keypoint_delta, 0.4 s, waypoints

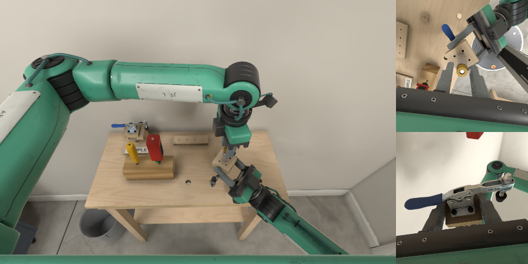R 78 519 310, -71 -51 49, -56 -1 -83, 56. L 81 441 309, -1 100 0, 20 0 -98, 29. Base. Head 0 50. Camera 731, 0 77 64, 100 0 0

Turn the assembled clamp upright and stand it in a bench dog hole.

R500500500494499492505499509 L500500500534500526465499474 B500500500
